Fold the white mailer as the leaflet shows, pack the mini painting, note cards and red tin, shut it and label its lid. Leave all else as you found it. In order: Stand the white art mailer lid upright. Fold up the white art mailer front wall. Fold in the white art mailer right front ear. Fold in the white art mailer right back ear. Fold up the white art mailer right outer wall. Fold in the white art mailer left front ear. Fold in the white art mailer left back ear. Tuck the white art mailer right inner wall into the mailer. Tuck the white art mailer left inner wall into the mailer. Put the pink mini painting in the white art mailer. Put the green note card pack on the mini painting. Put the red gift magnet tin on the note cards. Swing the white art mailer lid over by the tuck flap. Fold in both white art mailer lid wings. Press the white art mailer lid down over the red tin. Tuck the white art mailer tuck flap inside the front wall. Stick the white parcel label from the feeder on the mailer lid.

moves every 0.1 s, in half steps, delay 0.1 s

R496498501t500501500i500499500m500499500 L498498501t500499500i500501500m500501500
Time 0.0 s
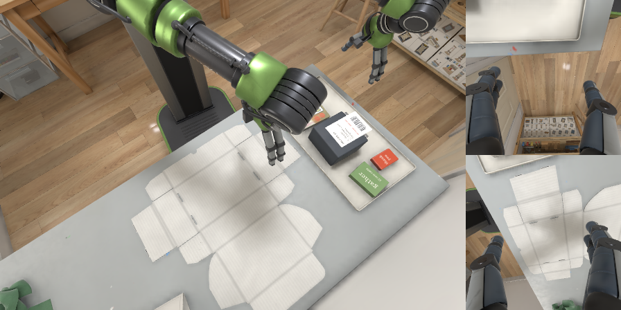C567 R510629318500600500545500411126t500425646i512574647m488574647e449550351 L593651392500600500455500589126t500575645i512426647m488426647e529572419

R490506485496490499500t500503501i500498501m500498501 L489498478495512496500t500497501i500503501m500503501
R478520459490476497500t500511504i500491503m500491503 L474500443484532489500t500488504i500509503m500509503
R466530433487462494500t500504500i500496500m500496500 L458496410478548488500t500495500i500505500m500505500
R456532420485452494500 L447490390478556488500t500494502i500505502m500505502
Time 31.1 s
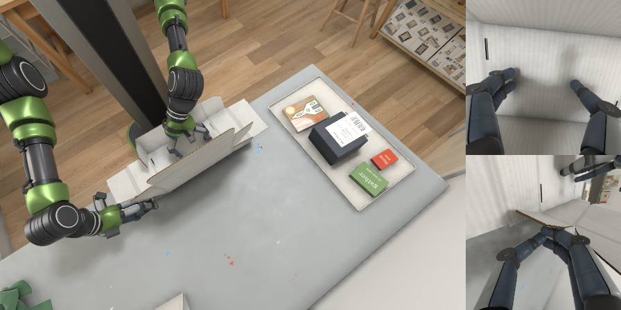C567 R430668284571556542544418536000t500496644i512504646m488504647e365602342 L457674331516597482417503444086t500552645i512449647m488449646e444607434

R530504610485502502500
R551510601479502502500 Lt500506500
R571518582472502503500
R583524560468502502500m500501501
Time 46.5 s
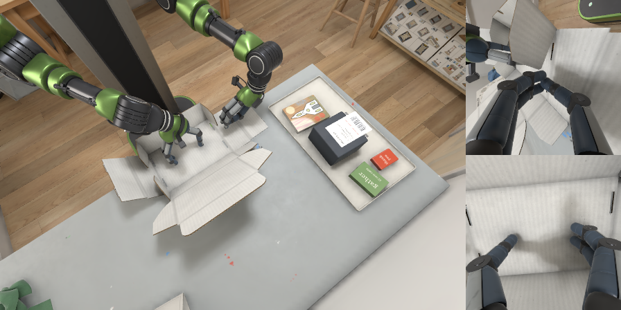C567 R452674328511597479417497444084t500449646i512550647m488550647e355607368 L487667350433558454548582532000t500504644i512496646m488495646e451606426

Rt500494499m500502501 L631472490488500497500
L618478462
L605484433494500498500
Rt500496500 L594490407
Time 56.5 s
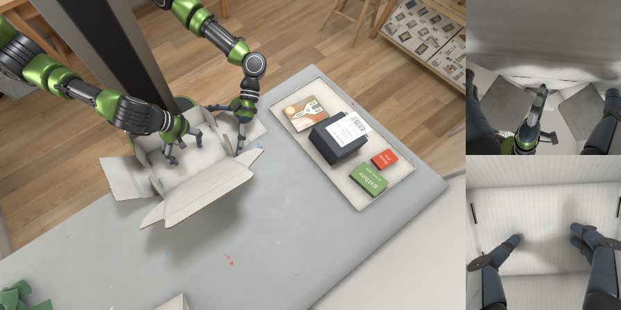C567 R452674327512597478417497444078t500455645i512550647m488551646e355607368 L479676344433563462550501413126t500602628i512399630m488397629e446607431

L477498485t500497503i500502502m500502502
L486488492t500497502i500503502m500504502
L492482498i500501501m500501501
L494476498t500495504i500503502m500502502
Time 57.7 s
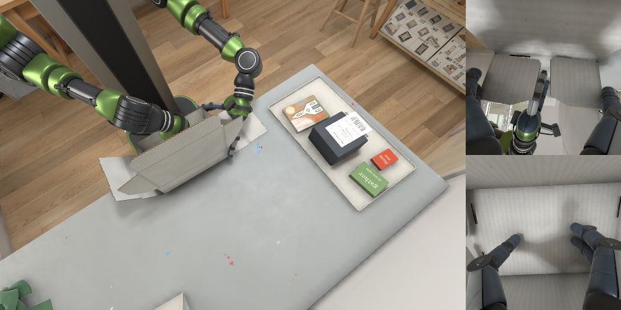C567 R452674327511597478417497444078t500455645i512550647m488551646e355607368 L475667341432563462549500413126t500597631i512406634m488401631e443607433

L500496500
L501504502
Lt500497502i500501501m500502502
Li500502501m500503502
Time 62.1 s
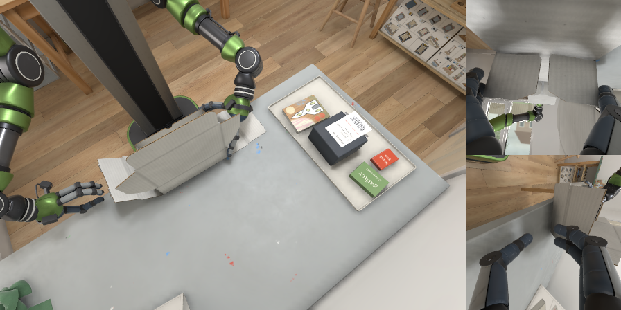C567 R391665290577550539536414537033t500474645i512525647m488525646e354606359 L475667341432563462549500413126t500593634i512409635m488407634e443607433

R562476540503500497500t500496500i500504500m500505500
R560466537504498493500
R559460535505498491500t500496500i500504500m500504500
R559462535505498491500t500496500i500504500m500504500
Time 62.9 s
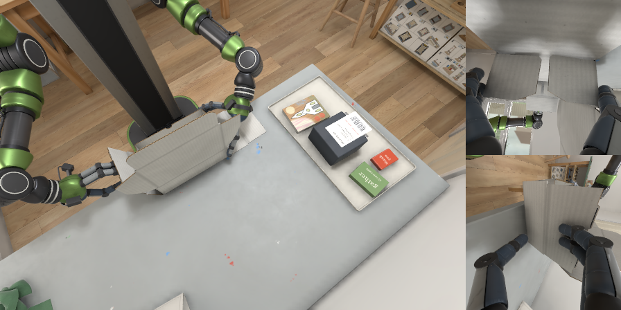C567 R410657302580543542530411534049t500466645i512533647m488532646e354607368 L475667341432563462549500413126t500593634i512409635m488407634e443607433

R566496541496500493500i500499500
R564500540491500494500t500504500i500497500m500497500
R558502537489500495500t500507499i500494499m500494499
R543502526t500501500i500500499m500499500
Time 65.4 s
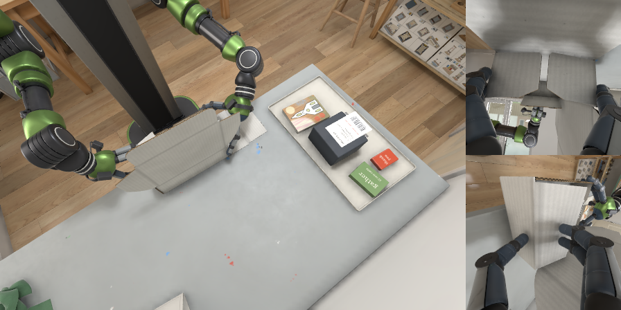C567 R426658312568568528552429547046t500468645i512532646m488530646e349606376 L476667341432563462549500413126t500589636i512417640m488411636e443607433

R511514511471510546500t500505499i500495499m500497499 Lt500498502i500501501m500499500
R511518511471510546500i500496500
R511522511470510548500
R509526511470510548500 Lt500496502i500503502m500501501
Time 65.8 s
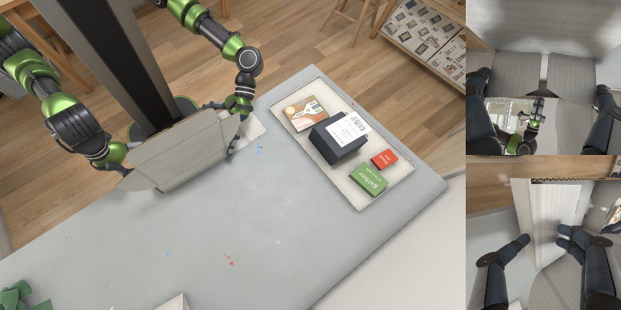C567 R427660313550586513570452553040t500471644i512529646m488527645e348606374 L476667341432563462549500413126t500590636i512416640m488409635e443607433

R508528510470510548500t500503500 Lm500502501
R506530508473510547500
R504532507473510547500i500499500 Lt500497502i500502501m500501501
R503534505475508553500
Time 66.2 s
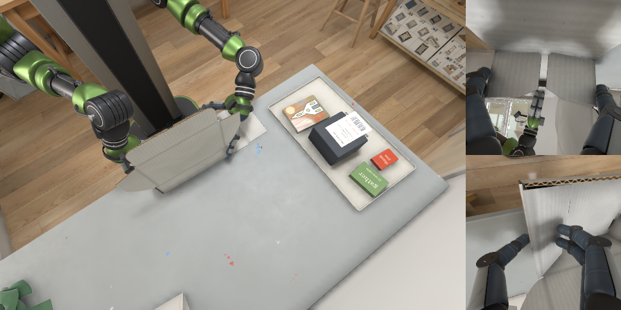C567 R428665314527596497581479554040t500471645i512529646m488527645e352607370 L476667341432563462549500413126t500589636i512416640m488409636e443607433

R503534505478508558500t500505500i500497500m500498501 Lm500501501
R501530502479504554500
R499524502482500545500t500506499i500495500m500497500 Lt500498501i500501500
R496516499486498529500t500507498i500495499m500495499 Li500500499
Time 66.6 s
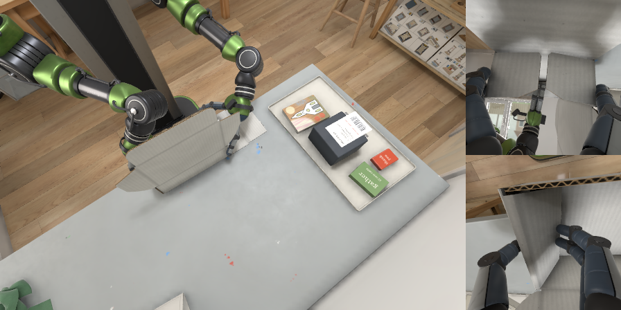C567 R428670314499599484585510552037t500472645i512527646m488526646e362606365 L476667341432563462549500413126t500589636i512415640m488409636e443607433

R492510498t500509498i500495499m500495499 Li500499500
R490504497t500509498i500495499m500495499 Lt500499501i500499500
R491502495499500504500t500509498m500495499 Lt500497502i500503502m500502501
R491500495t500509498i500494499m500494499 Lt500496503i500501501m500504502
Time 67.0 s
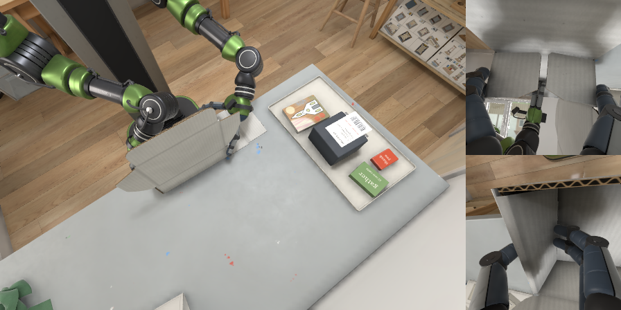C567 R427671314490597479583520552029t500476644i512524645m488522645e367606363 L476667341432563462549500413126t500590636i512414639m488409636e443607433

R493500496t500509498i500493499m500493499 Lt500497502i500502501m500502501
R493498496499500502500t500509498i500492499m500493498 Li500501500m500501500
R493498496t500509498i500491499m500491498 Li500499499m500501501
R491498495t500510497i500490498m500490497 Lt500498501
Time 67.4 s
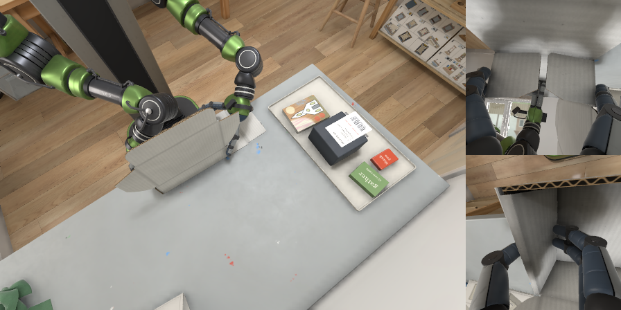C567 R426671313489597479583521552025t500479644i512523646m488521645e367606363 L475667341432563462549500413126t500589637i512416640m488410636e443607433

Rt500512496i500489497m500489497 Li500498499
Rt500513496i500489497m500489497 Lt500499500
Rt500514496i500488497
Rt500514495i500487496m500488496
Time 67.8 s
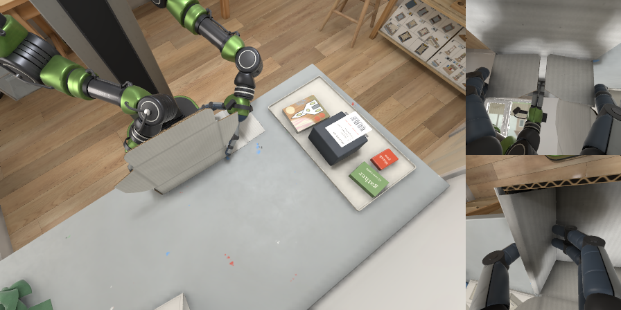C567 R425671313488597479582521552023t500480644i512521646m488519645e367606363 L475667341432563462549500413126t500588637i512414639m488409636e443607433

Rt500515495m500487496
Rt500516494i500486495m500486495 Lt500499501m500502501
Li500501500
Rt500517493i500485495m500485495 Lt500498502m500503502
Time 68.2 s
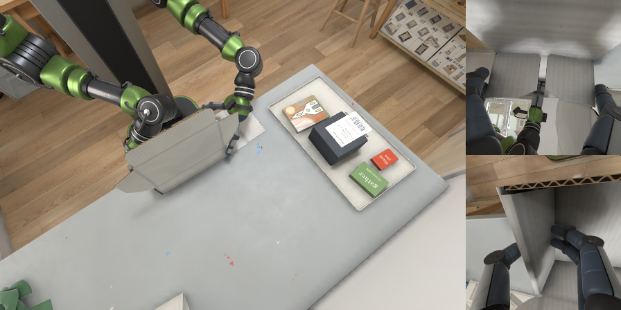C567 R425671312488597479582521552019t500482644i512519645m488517645e366606363 L475667341432563462549500413126t500588637i512414639m488410636e443607433

Rt500518493m500486495 Lt500498501m500503501
Rt500518493i500486496m500486495 Lt500499501i500499500m500502501
Rt500518492i500488496m500487495
R500498500t500517492i500489496m500488495
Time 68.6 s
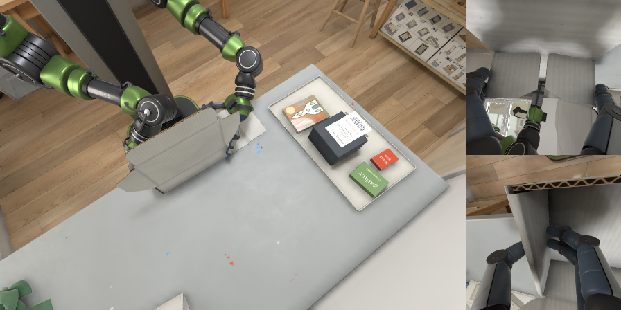C567 R425671312488597479582521552007t500487643i512512644m488511644e366606363 L476667341432563462549500413126t500589637i512414639m488410636e443607433

Rt500518492i500489496m500487495
Rt500518492i500489496 Lt500498501
R499498502t500514494i500491497m500490496 Lt500499501m500502501
Rt500505498i500497499m500497499 Lt500499500m500501500
Rt500499500i500501500m500501500 Lt500501499i500499499m500499499
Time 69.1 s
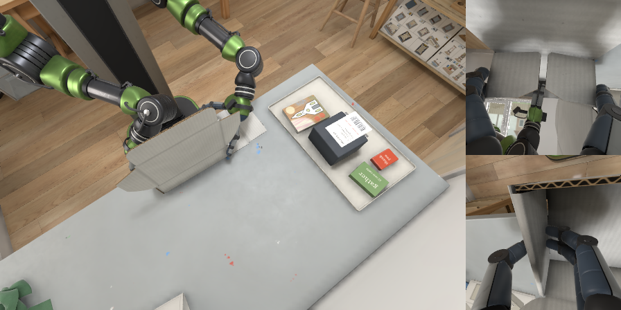C567 R425671312488597479582521552005t500488643i512511644m488510644e366606363 L476667341432563462549500413126t500590636i512414639m488409636e443607433

Rt500498500i500502500m500502500 Lt500502498i500497498m500497498
Rt500497500i500503500m500503500 Lt500503498
Rt500496500i500504500m500504500 Lm500498499
Rt500491501i500508501m500509501
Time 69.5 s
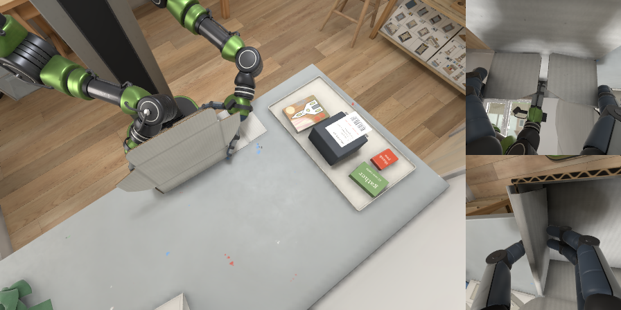C567 R425671312488597479582521552011t500485643i512513644m488512644e366606363 L475667341432563462549500413126t500593634i512411637m488407634e443607433

Rt500490502i500509502m500510502 Li500499499
Rt500493502i500508502
Rm500506502 Lm500499500
hold
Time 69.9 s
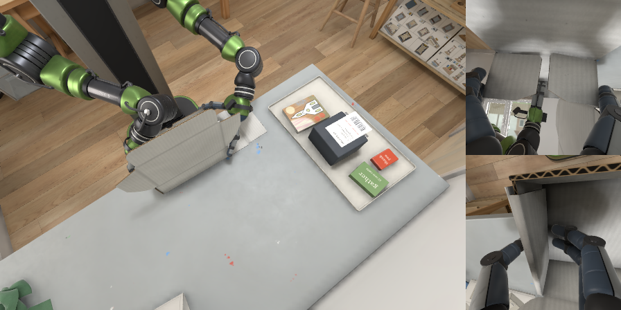C567 R425671312488597479582521552029t500476645i512522646m488522646e366606363 L475667341432563462549500413126t500593634i512410637m488406634e443607433

Rt500499500i500502500 Lt500499501
hold
hold
Lt500499500
Lm500502501
L496498501
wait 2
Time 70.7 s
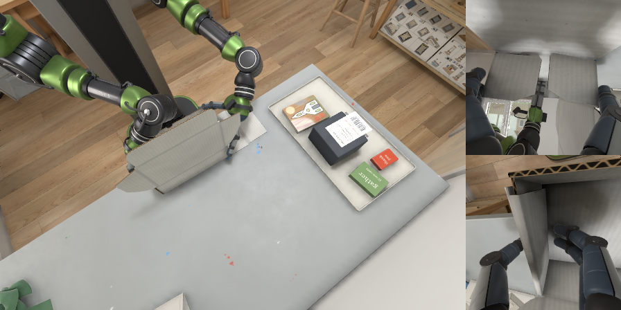C567 R425671312488597479582521552033t500474645i512524646m488524647e366606363 L475667341432563462549500413126t500593634i512410636m488405633e443607433

hold
Lt500496503i500503502m500502502
Lt500493504i500505503m500504503
Lt500492504i500506503m500505503
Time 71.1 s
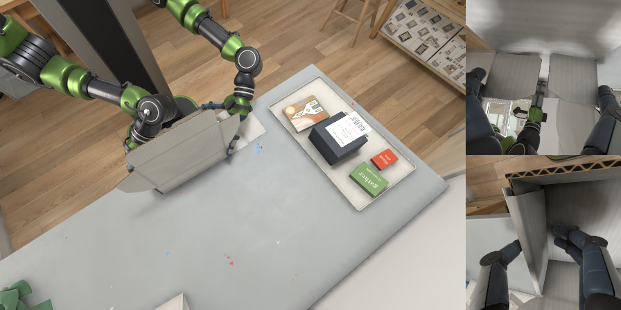C567 R425671312488597479582521552033t500474645i512524646m488524647e366606363 L475667341432563462549500413126t500592635i512411637m488406634e443607433

R498494499501500498500m500499500 Lt500495503i500504502
R499464498512498487500t500503499i500498499m500497499 Lt500499501i500501501
R497430497521496475500t500501500i500499500m500499500
R495402495531494463500t500504499i500497499m500497499 Lm500502501
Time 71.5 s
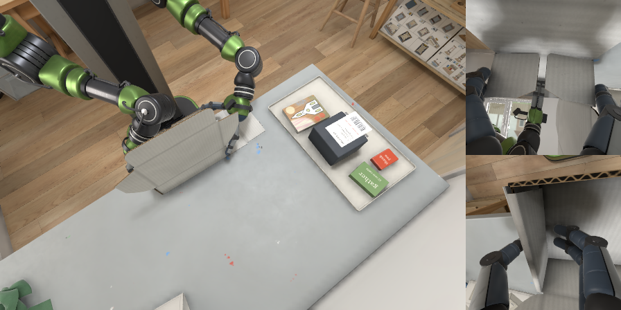C567 R425669312491598482583518553031t500475645i512524646m488523646e366606364 L475667341432563462549500413126t500588637i512415639m488408635e443607433

R489394493532492459500t500502501i500498501m500498501
R475416485525496469500t500504499i500497499m500496499
R463450477514500485500t500513495i500490497m500489497
R466486480509504498500t500503500i500498500m500498500 Lt500500501i500499499
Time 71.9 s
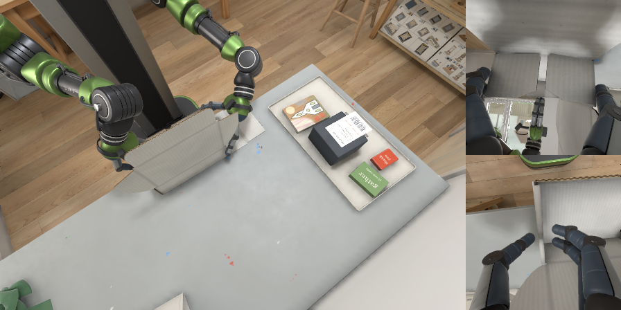C567 R424654311510599497582493557025t500479645i512521646m488520646e359606366 L475667341432563462549500413126t500589636i512415639m488409635e443607433

R479510486507506504500t500508498i500494499m500494499 Lt500501500
R491518494t500493503i500504502m500506502
R496520499503504505500 Lm500501500
R498518499 Lt500499500m500500499
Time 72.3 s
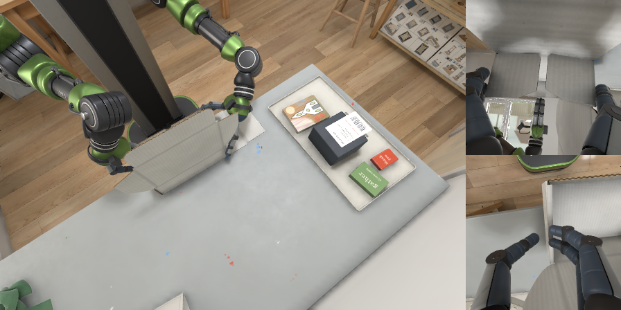C567 R420655309509600501584492554016t500483644i512517645m488517646e358606365 L475667341432563462549500413126t500590636i512414639m488409635e443607433

R498516501501502502500i500502501
R498512501501502502500m500501500
hold
R498508501 Lm500499500
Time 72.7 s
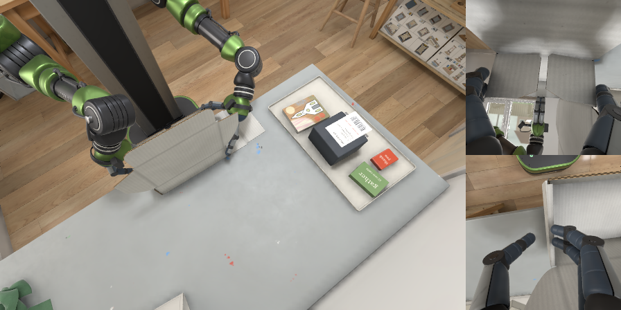C567 R420657309508600502584492553024t500479645i512520646m488520646e359606365 L475667341432563462549500413126t500590636i512414639m488409635e443607433

Li500499500
Ri500502502
Rm500501501
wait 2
R499480504495494496500i500503502 L515484512t500497502i500503501m500502501
R502456507491494489500t500498500i500505502m500502500 L533468523t500495503i500504502m500504502
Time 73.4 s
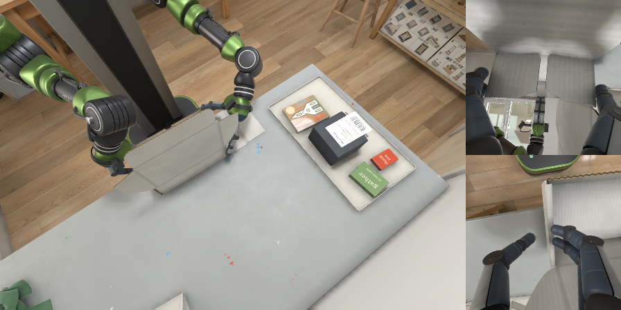C567 R421657309508600502585492553025t500478645i512519646m488521647e359606365 L475667341432563462549500413126t500590636i512413638m488408635e443607433

R506450510489514472500i500506502m500502500 L549454532t500489505i500508504m500508504
R508458515489540456500t500496501i500504500m500504500 L552452537497502495500t500484507i500512505m500512506
R510472517494562447500t500497500i500502499 L541464548486522474500t500501500i500499500m500500501
R514480518497574443500t500496500i500502499m500503500 L525480559472544449500t500503500i500498500m500499501
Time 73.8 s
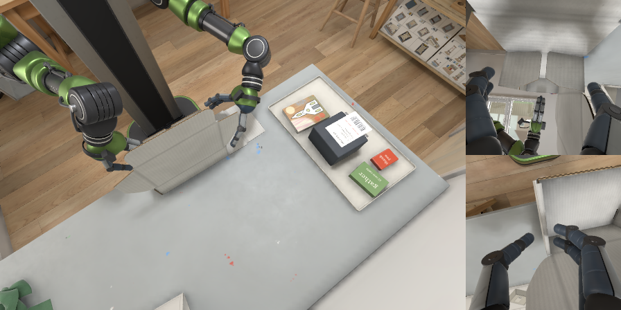C567 R422651310522597495587482546031t500476646i512525648m488524647e355607367 L482661346433564462549499413126t500577642i512422643m488417639e443607433

R516482519503580445500t500497500i500502499m500503500 L515494568464562428500m500498501
R516484519506584448500t500496500i500503500m500503500 L510502571458570418500t500498502i500502502m500507505
R518484519511586453500t500496500i500503500m500504500 L508506569457572414500t500497502
R519486520515588459500i500503500 L507510566458574412500m500504503
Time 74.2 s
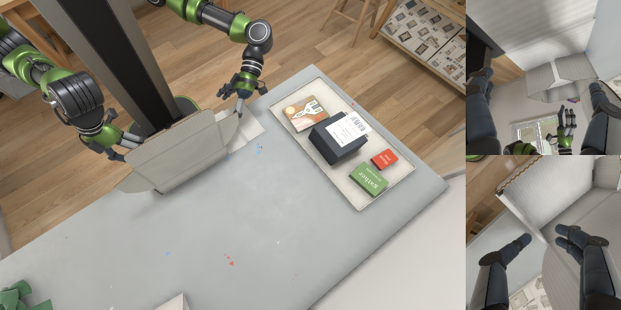C567 R425648312545587481589456507038t500472645i512527647m488527647e347606373 L485660356449579467514470406126t500582642i512419642m488417641e439606435

R519490520518590463500t500496500i500504500m500504500 L508514562458574412500t500496502i500504503m500505503
R519494520523592467500i500504500 L508516560460576410500i500503501m500503501
R518498519524592471500t500496500i500505500m500504500 L508518556460576412500t500486505i500511504m500512504
R518502519528592472500 L509520552462576413500t500497502i500506502m500505502
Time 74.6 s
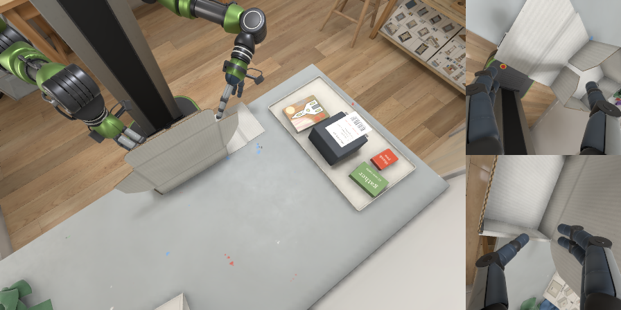C567 R429646315549581466571441462046t500468645i512531647m488531647e344606375 L487663366476590464460457419126t500578644i512423645m488423644e432606438

R520504518530592475500t500495500i500504500m500505500 L507522550463574415500t500496501
R520508518531592477500i500503500 L508524546463574415500t500497501i500504502m500504502
R522508518533592478500t500495500i500505500m500505500 L509524544464574418500t500484504i500512504m500514504
R522510518534592480500 L507526541464574420500t500496500i500504500m500505500
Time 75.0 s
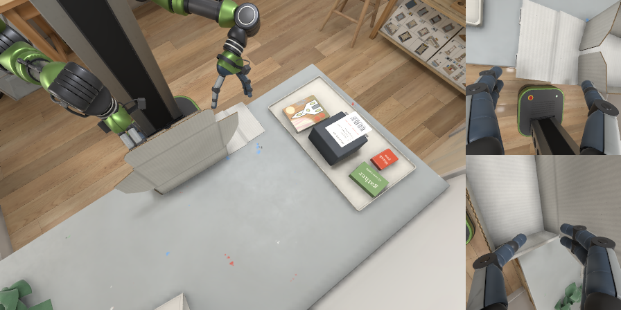C567 R432647317540581456535443426055t500463645i512535647m488535647e344606375 L489666374501587450417473452125t500571646i512429647m488429647e425604439

R522512518536592481500t500496500i500505500m500505500 L506528539465572422500m500502499
R522512516536592481500t500497500 L505532536464572426500t500503497i500502498m500499498
R524510517537590479500t500495500i500504500m500505500 L505534536466572427500t500500499i500501499m500502499
R524510517537590479500i500504500 L505536536466572428500t500497499i500503499m500504499
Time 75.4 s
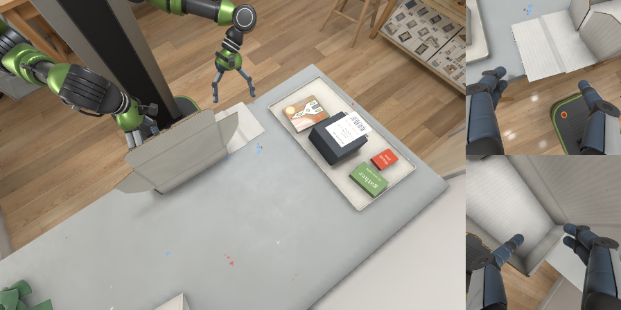C567 R435649320526586455488457411063t500459645i512540647m488540647e345606373 L491671379512572432401507490114t500566646i512435647m488434647e422604438

R524510517539590479500t500495500i500505500m500505500 L502538538467574429500t500496499i500503499m500504499
R523510515539590479500 L500542539467576429500t500496500m500504500
R521510514538588481500t500496500i500504500m500504500 L498546539467578429500t500495500i500504500m500505500
R520518512536582483500t500497500i500504500m500504500 L496548538467580429500t500495500i500505500m500506500
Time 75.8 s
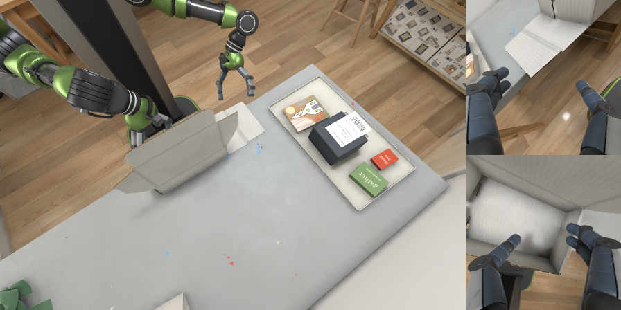C567 R439651322515592463443478421073t500454645i512544647m488544647e347606373 L492677385506554416413545522106t500562645i512439646m488439646e424604434

R517542507530568488500i500503500 L496550538467584429500t500495500i500505500
R513568499525550490500 L496552536468586427500t500495500i500505500m500505500
R506600491518530496500t500499500 L500554531468588427500t500495500i500505500m500506500
R504616486511516499500 L499554525469588425500t500495500i500505500m500506500
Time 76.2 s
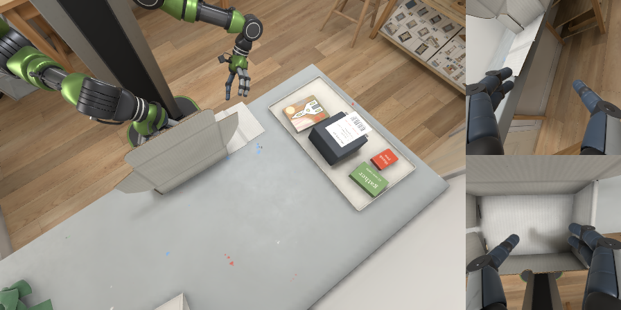C567 R442658323510596475417494444078t500452645i512547647m488547647e347606372 L491684390485539409452577541094t500556646i512444646m488445646e431606432

R501592488 L503556519469590423500t500495500i500505500m500506500
R498556493 L502554515470586426500t500495500i500505500m500505500
L503540511480564445500t500495500i500505500
Lt500491500i500507500m500507500
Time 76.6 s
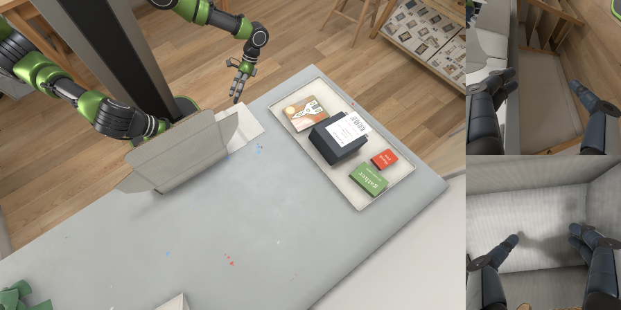C567 R442671321509597478415496448079t500452646i512547647m488548647e350606371 L491693393459536416506593536082t500550645i512450646m488452646e441607432

Lt500498500i500503500m500501500
hold
L498500501501502498500
hold
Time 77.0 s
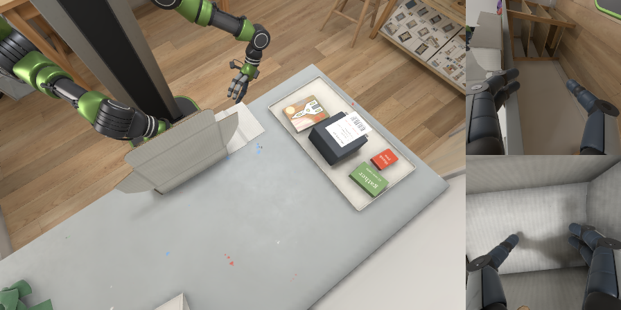C567 R442672322509597477415496448079t500452646i512547647m488548647e350606371 L491695394453537420519593533075t500547646i512454646m488454646e444607432

hold
R498506499500498500500
R496514499 L500498494t500499500i500501500m500501500
R494522498 L510500461
R492524498500498500500 L522496427498500499500
